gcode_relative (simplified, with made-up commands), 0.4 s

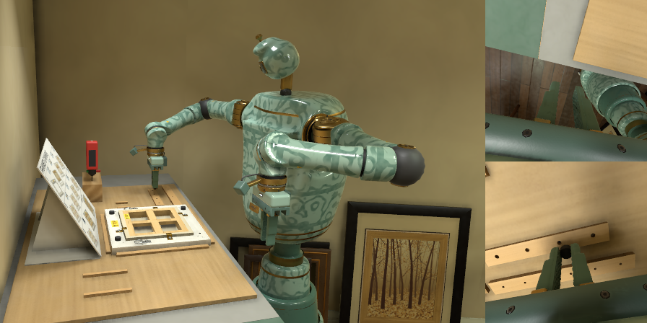R 330 -473 941, 0 -1 -100, -18 -98 1, 15. L 358 391 1045, 0 0 -100, -16 -99 0, 21. Base. Camera 925 1208 1450, -50 -84 -22, -86 50 5

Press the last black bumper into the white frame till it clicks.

T1 G91 G1 X8.4 Y112.4 Z9.9 A0.0 B0.0 C0.0 S0.2
